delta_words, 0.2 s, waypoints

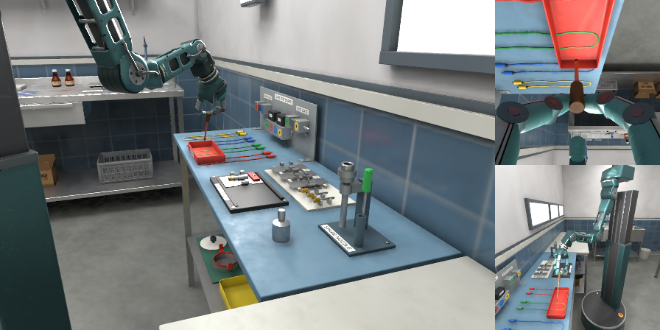R -136 227 1233, -20 74 64, -94 -33 10, 34, tips 0 -16 153, 12 7 153, -40 23 153. Base. Camera 406, 0 32 95, 100 0 0

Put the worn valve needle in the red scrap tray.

R left 1 down 14 away 7 tipaway 2 cw 1 tipleft 1 close 15t500515492i486491492m500500500 B500500500
